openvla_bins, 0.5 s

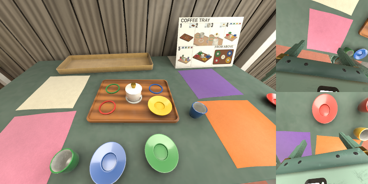R 563 -15 353, 7 66 74, 35 68 -64, 110. L -417 54 185, 0 70 72, 99 -7 7, 110. Base. Head -6 46. Camera 352, 0 -70 -72

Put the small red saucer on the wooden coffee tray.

186 142 148 121 142 162 255 128 128 128 128 128 128 255 128 128 128 128 128
